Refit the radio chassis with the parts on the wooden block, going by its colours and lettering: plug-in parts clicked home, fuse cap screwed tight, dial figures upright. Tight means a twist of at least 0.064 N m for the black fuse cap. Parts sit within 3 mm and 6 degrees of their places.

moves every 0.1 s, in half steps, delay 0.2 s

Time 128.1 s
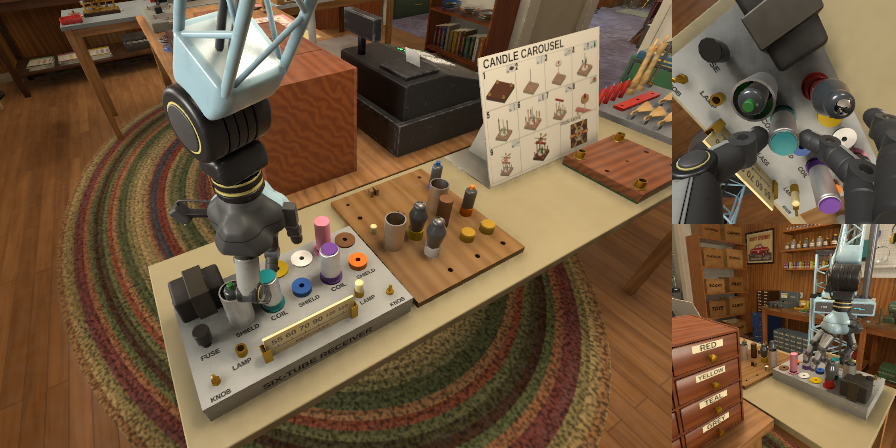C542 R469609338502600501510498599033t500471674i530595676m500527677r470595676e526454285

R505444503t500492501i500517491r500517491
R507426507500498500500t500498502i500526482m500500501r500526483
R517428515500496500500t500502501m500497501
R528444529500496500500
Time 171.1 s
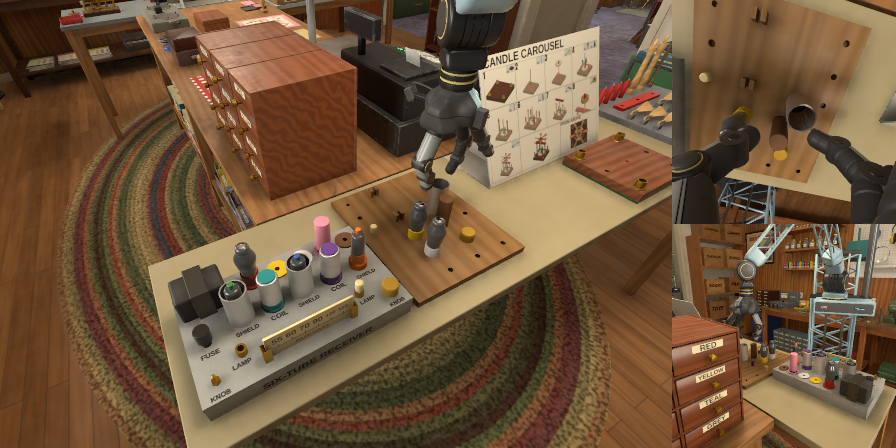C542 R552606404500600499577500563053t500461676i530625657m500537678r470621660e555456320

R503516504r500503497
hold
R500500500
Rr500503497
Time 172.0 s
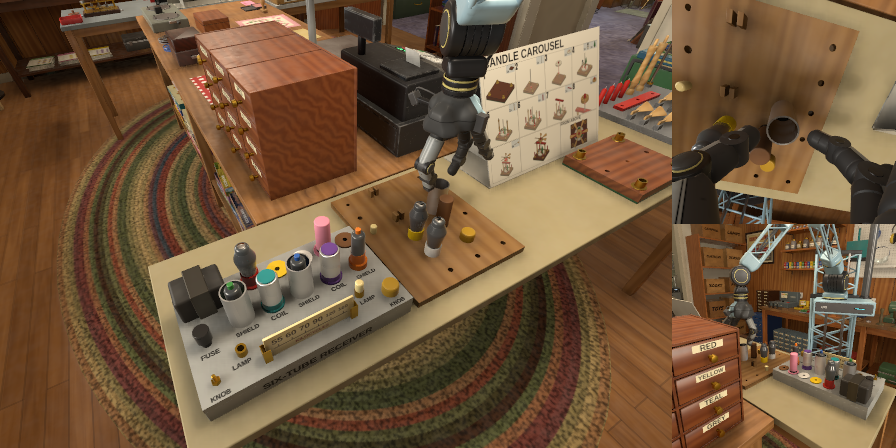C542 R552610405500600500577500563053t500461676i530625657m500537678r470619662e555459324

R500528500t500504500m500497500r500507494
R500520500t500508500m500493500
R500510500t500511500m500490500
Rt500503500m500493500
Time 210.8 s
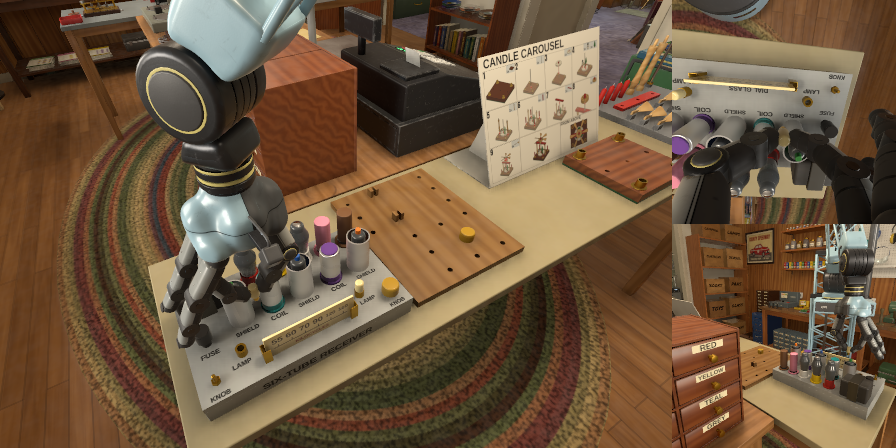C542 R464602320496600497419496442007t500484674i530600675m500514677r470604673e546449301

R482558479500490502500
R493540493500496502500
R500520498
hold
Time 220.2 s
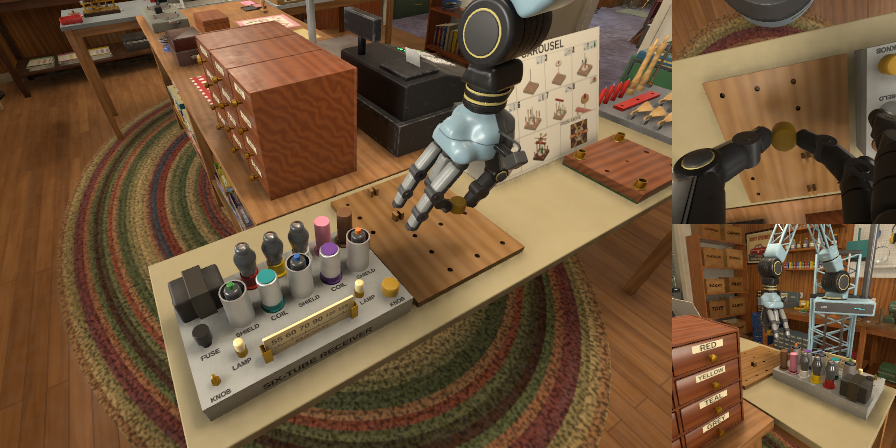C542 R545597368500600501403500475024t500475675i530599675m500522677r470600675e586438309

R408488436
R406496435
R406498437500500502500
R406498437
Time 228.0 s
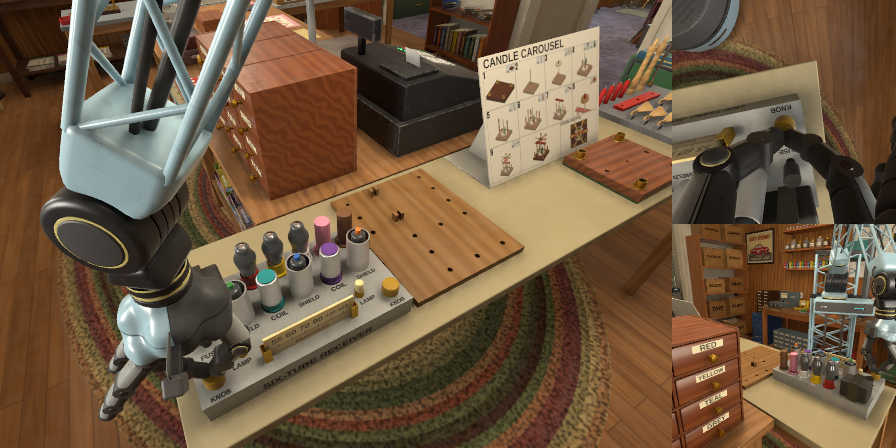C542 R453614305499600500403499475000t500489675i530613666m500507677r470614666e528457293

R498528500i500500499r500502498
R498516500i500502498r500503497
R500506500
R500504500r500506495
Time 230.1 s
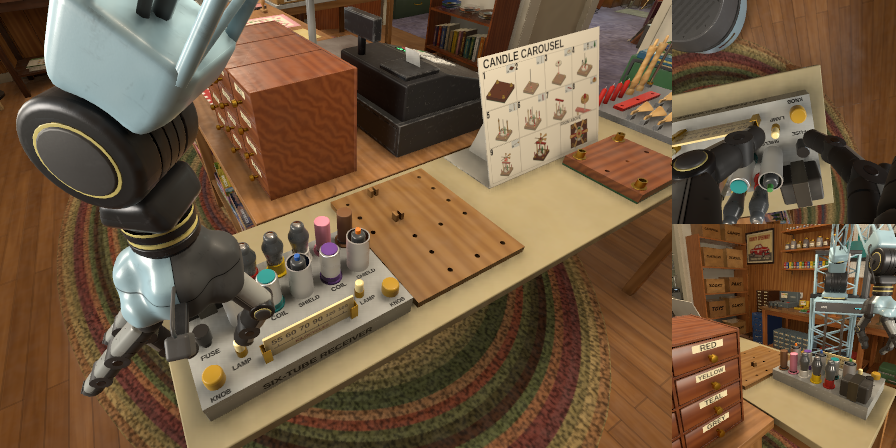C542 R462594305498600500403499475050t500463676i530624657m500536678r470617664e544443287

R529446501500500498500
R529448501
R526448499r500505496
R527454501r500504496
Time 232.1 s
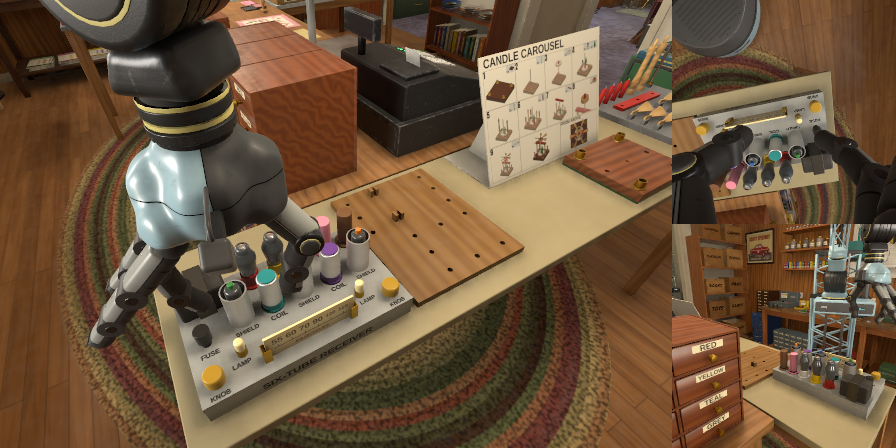C542 R474572305499600500403499475069t500453676i530624657m500545678r470621660e562432279

hold
hold
hold
hold
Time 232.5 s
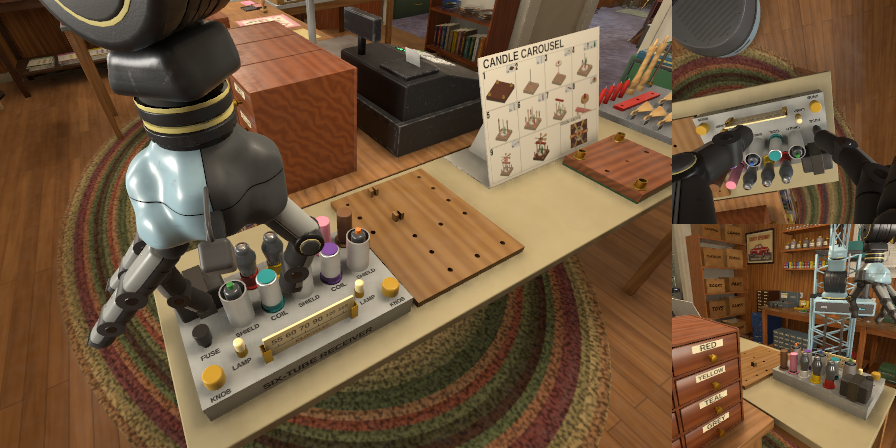C542 R474572305499600500403499475069t500453676i530624657m500545678r470621660e562432279

done
